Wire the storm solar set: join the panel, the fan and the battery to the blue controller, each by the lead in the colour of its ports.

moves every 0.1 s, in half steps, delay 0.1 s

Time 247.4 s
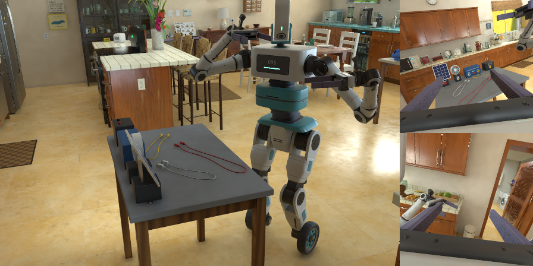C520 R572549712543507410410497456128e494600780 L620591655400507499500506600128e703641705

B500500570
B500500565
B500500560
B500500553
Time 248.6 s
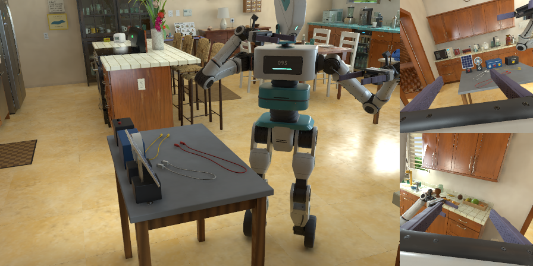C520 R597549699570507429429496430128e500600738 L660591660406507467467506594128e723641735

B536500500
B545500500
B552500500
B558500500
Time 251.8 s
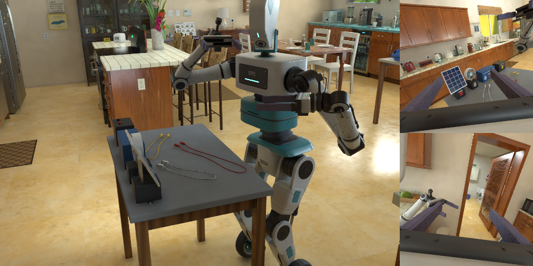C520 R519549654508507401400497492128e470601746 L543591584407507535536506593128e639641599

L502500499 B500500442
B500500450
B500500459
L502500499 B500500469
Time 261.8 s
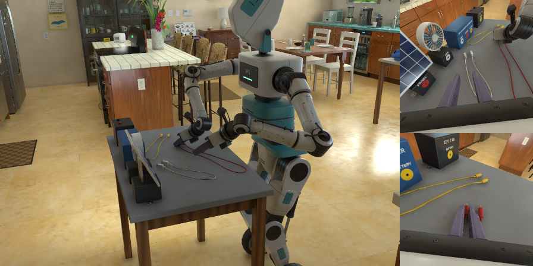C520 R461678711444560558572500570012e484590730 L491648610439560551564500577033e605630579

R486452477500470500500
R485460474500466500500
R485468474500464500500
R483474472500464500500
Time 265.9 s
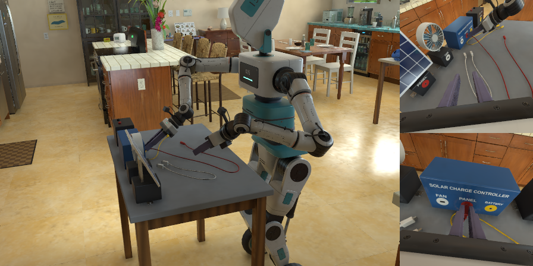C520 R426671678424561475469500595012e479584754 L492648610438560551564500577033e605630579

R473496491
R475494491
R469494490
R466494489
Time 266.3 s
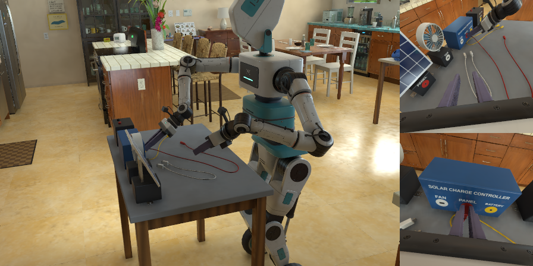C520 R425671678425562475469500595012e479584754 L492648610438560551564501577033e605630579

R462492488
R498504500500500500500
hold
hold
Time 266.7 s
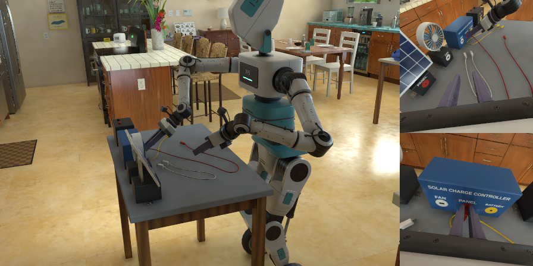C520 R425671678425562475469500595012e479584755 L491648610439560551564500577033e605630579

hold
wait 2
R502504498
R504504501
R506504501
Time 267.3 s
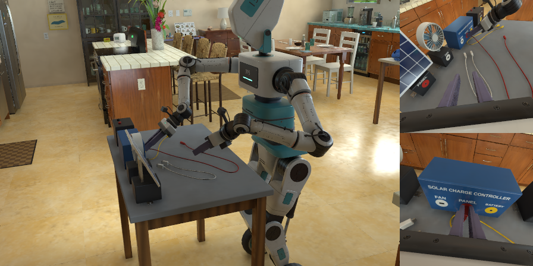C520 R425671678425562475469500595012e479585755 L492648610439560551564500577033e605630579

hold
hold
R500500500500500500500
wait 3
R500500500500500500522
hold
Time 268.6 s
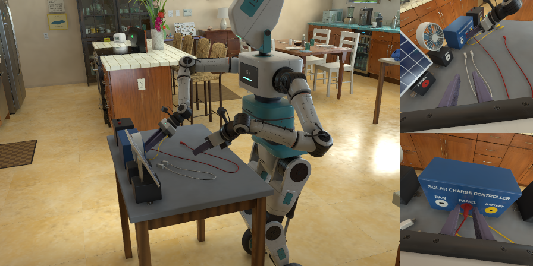C520 R425671678425561475468500595034e479585755 L492648610439560551564500577033e605630579

R509492504500500498500
R519484508
R531470510
R540458514
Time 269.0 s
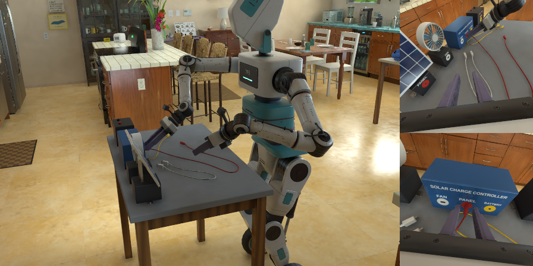C520 R429668679426562475468500595034e479582757 L492648610439560551564500577033e605630579

R546450534504500493500e507448536
R552450557506500483500e514438554
R552454574506500479500e521440580
R552462584506500479500e525466597
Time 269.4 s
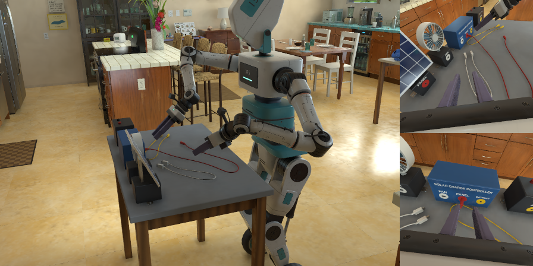C520 R442656693433571477468500595034e482570770 L492648610439560551564500577033e605631579

R546470593509500477500e532478602
R541474598509502475500e540486606
R541478600509500475500e549500610
R539482600509500473500
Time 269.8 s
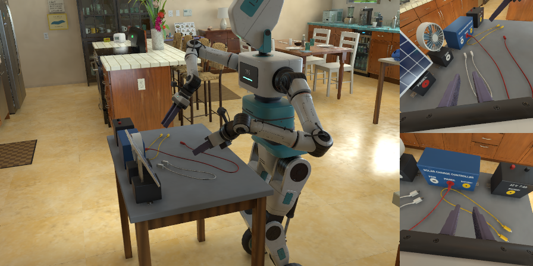C520 R450650712445581482468500595034e491567794 L492648610439560551564500577033e605630579

R531486580509500475500
R522490553508500479500
R511496527505500487500
R502498509
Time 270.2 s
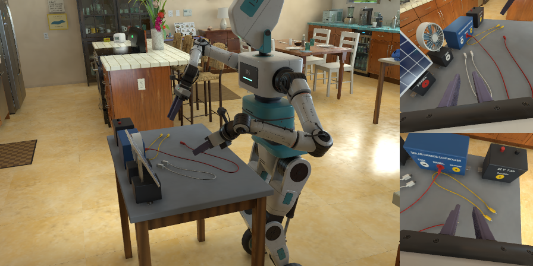C520 R455648724457589485468500595034e498567805 L492648610439560551564500577033e605630579

hold
hold
hold
hold
L497502504495502503500
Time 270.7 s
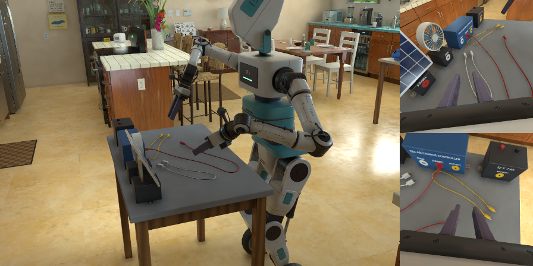C520 R455648724458589486468500595034e498567805 L492648610439560551564500577033e605630579

L493506507493506505500
L490510510488510508500
L487512512484514511500
L484514517481518514500
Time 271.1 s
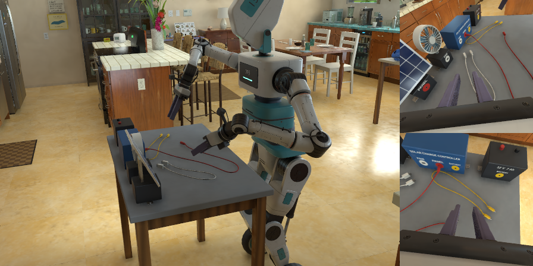C520 R455648724458589486468500595034e498567805 L490650612439561550569511571033e603632580

L479516522476522518500
L476518528471526521500
L473518531467528522500e473504501
L470518537462532525500e471504500
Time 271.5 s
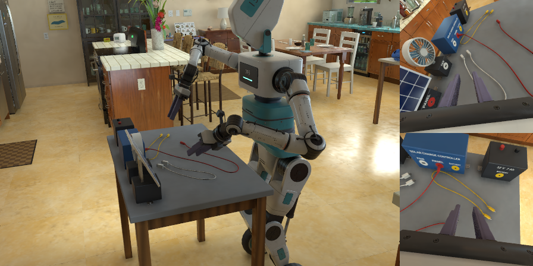C520 R455648724458589486468500595034e498567805 L483655619439563548579539548033e597634580

L469518541460538529500e466508505
L468518547457542532500e464508507
L465516552452544535500e462506507
L464512556447548538500e458504508
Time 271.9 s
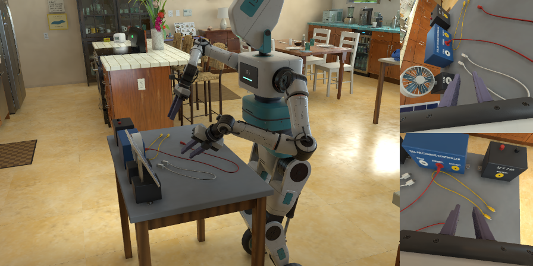C520 R455648724458589486468500595034e498567805 L476659630439564546573568502033e589635582

L463508562443552539500e454502507
L464508566440556543500e449500508
L467504571438560547500e449498510
R500500500 L468500575435562548500e447494512
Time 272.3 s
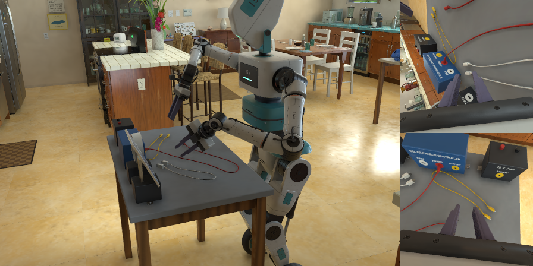C520 R455648724458589486468500595034e498567805 L469660643437564544542575449033e578635584

L470496578430564551500e445490511
L474496580428568553500e443488511
L479492584428570555500e445484511
L483490584425570556500e444478513
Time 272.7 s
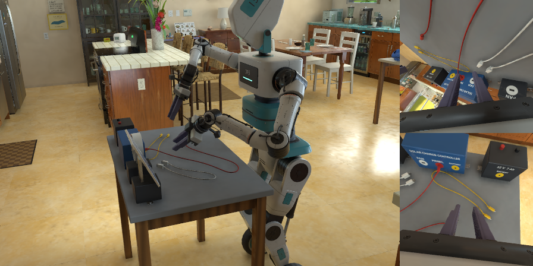C520 R455648724458589486468500595034e498567805 L463659664433561543471531410033e565633586

L489490584423570558500e444474513
L494492582423570560500e444472513
L500492582423572560500
L507494579423570560500
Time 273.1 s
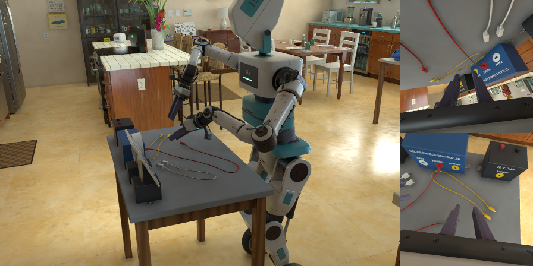C520 R455648724458589486468500595034e498567805 L461657682430556545430458442033e553626590

L512496574423568560500
L517500569423568560500
L520504561425568560500
L524508554427566559500
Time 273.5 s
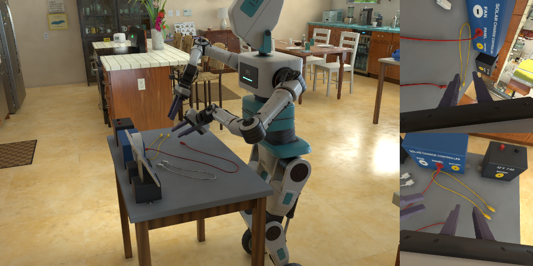C520 R455648724458589486468500595034e498567805 L465657697430551550450415516033e543619593

L525512546429562557500
L527516540434560556500
L528518532438556553500
L528520524441552549500
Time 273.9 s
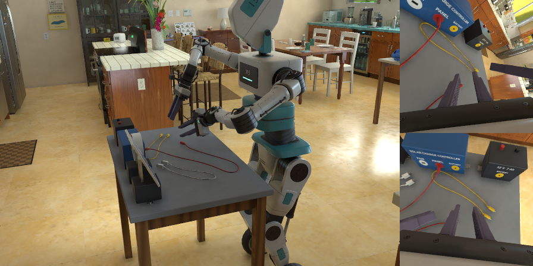C520 R455648724458589486468500595034e498567805 L471661705433548556505428569033e536610596

L529522518444550544500
L526524511449546541500
L523522507454544538500
L522522502459538532500
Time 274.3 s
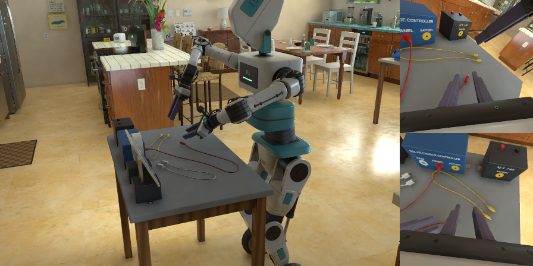C520 R455648724458589486468500595034e498567805 L476665707437550560545461580033e531601599

L518520500465534530500e490476510
L515518499471530525500e495484503
L511514496476524520500
L511512496481518514500
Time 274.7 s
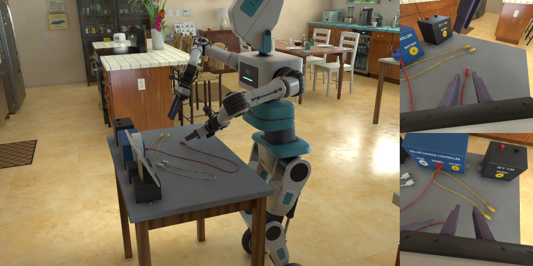C520 R455648724458589486468500595034e498567805 L480669707441552562568491573033e529596601

L509508498485512511500
L504504499493506507500
L500502500498502502500
hold
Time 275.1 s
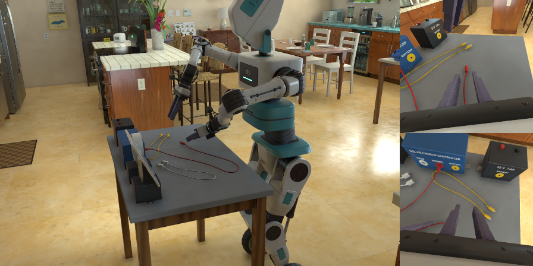C520 R455648724458589486468500595034e498567805 L481670706442553561572500569033e528594602

L500500500
hold
L500500500
L490506510500502500500
L479512522
L471518531500502500500
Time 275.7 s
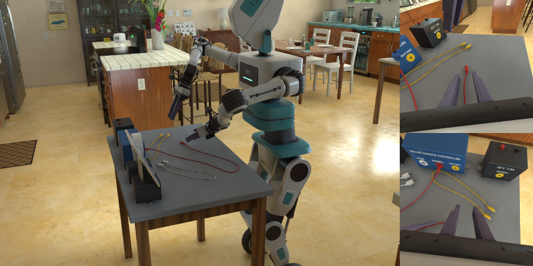C520 R455648724458589486468500595034e498567805 L479671708442553562573500568033e527595604

L468520536500502500500
L468524536
L471530533
L479528522
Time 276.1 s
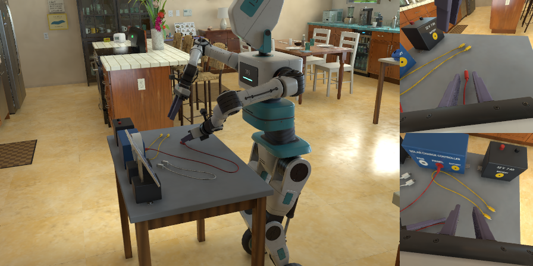C520 R455648724458589486468500595034e498567805 L472677716443553563574500567033e523600613

L489520512
L495508505
L498502502
L498502502500500500467
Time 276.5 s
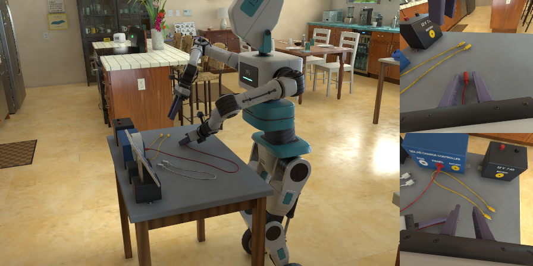C520 R455648724458589486468500595034e498567805 L470680718443553562574500568033e523602615

hold
hold
hold
hold
hold
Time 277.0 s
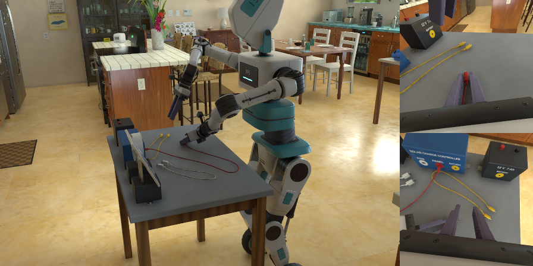C520 R455648724458589486468500595034e498567805 L470680718443553562574500568011e523602615

hold
hold
L500484478500498500500
L499468453500492500500
L500456429500482500500
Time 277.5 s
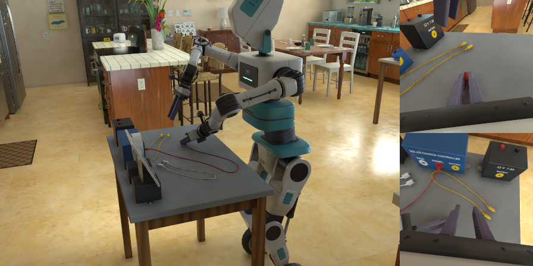C520 R455648724458589486468500595034e498567805 L470675711440553560571500571011e524599611

L502456411500472500500
L504460399500468500500
L505468395500468500500
L505476393500470500500
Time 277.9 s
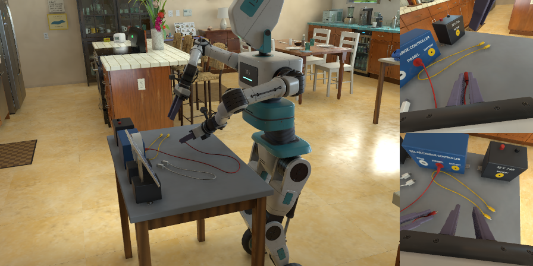C520 R455648724458589486468500595034e498567805 L471667689428553544552500585011e531592598

L506480391500472500500
L504484391500472500500
L504490391500472500500
L504494391500472500500
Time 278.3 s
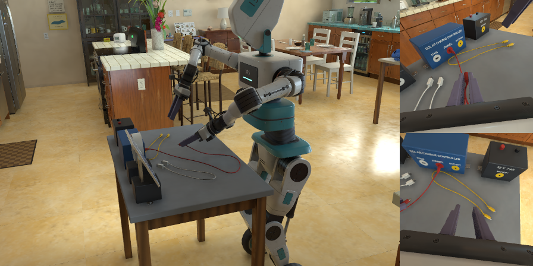C520 R455648724458589486468500595034e498567805 L473664664420553528533499594011e543590585

L504496391500474500500e568506448
L502500388498474502500e569510453
L502502390498474500500
L500504390500472500500
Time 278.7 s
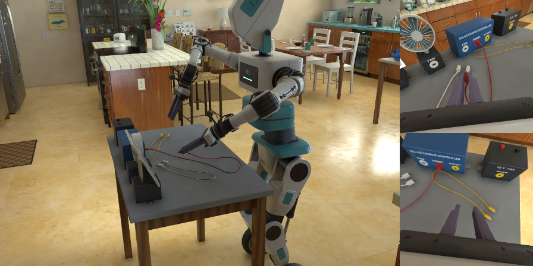C520 R455648724458589486468500595034e498567805 L473664640416553512514500599011e557591575

L498506389500472500500e563516472
L494510389500472500500
L492510388500472500500
L487512391500470500500
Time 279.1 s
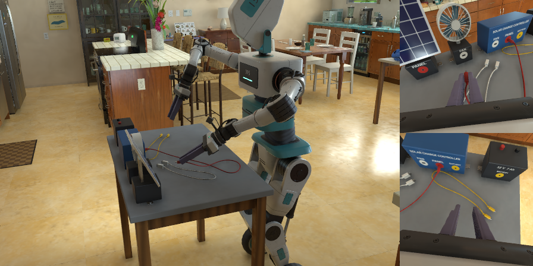C520 R455648724458589486468500595034e498568805 L472666615416553494492499600011e570593569

L483516392500468500500
L474518395498468500500
L471518400498470500500
L471514423500480502500
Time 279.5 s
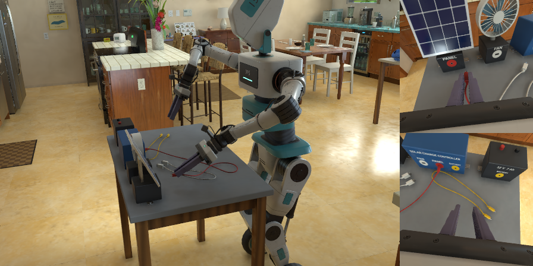C520 R455648724458589486468500595034e498567805 L467670595419553476472500596011e570594569

L476512448
L487508475500500500500
L495502493
hold
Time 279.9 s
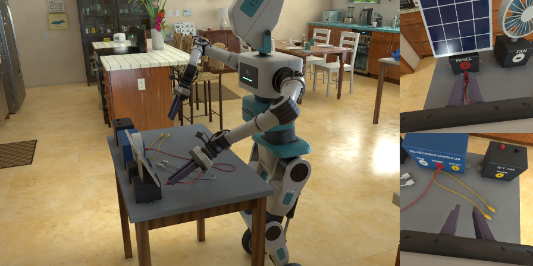C520 R455648724458589486468500595034e498567805 L463671588419553474469500595011e570595570

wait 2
L496498499
L492496498
L491496496
L489496496
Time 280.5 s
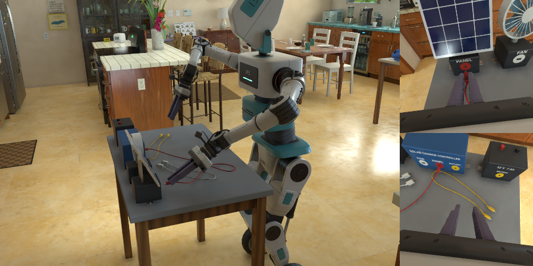C520 R455648724458589486468500595034e498567805 L462671587419553474469500595011e569594570

L489496496
L490498498
L492500498
L492502498
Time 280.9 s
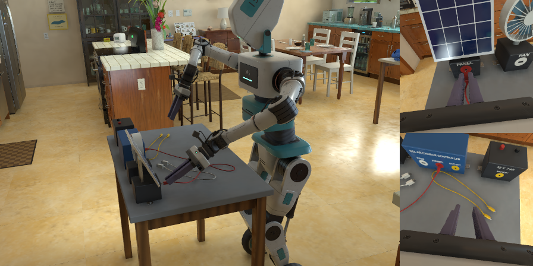C520 R455648724458589486468500595034e498567805 L460670587419553474469500595011e568594570

L493504496
L495506497
L494504499e489494504
L492500498e489494504
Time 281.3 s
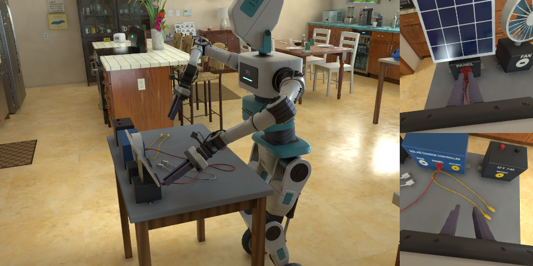C520 R455648724458589486468500595034e498567805 L459671586419553474469500595011e566594571

L491498496
L489498496
L485498495
L483498494
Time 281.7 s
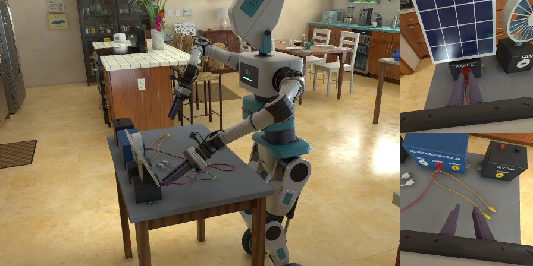C520 R455648724458589486468500595034e498567805 L458671586420554474469500595011e565594571

L481498494
L479496494
L479496492
L473496491
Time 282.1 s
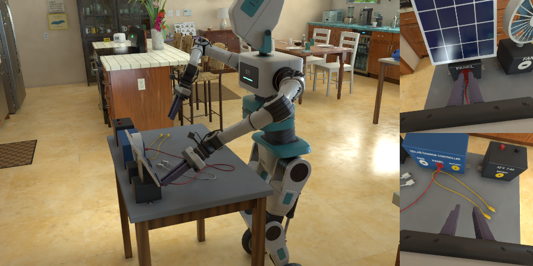C520 R456648724457589486468500595034e498567805 L456671585420555474469500595011e564593572

L469496490
L466496487
L464494487
L498504500500500500500
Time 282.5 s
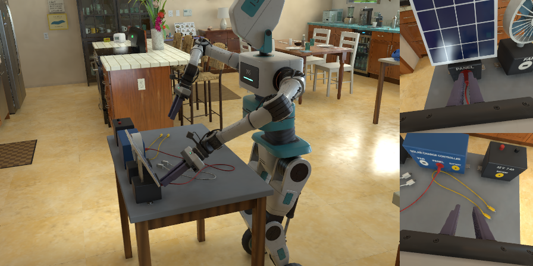C520 R456647724457589486468500595034e498567805 L456671585421556474469500595012e563593572

hold
hold
hold
L498504500
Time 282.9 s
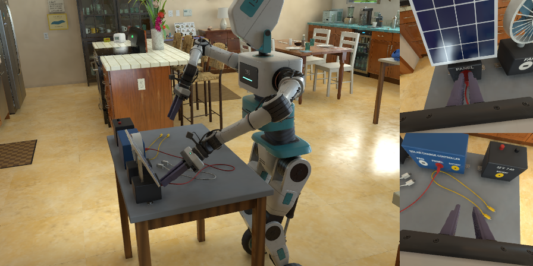C520 R455648724458589486468500595034e498567805 L455671585421555474469500595011e564593572

hold
L502504500
L504504501
L505502503
